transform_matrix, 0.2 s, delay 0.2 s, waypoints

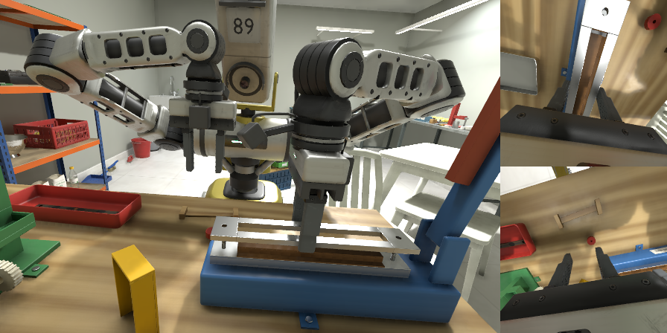R 311 -68 148, 0 1 -100, 0 100 1, 44. L 450 101 110, 0 0 -100, -100 -1 0, 49. Base. Camera 742 23 295, -95 -1 -32, -3 100 7
right matrix: -1.000 -0.002 -0.002 0.311 -0.002 1.000 0.007 -0.068 0.002 0.007 -1.000 0.148; gripper: 0.044
left matrix: 0.006 -1.000 0.001 0.450 -1.000 -0.006 0.000 0.101 0.000 -0.001 -1.000 0.110; gripper: 0.049
base: 0.000 0.000 0.000

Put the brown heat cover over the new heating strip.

right matrix: -1.000 -0.001 0.004 0.311 -0.001 1.000 0.005 -0.068 -0.004 0.005 -1.000 0.148
left matrix: 0.008 -1.000 -0.001 0.450 -1.000 -0.008 -0.002 0.101 0.002 0.001 -1.000 0.106; gripper: 0.039
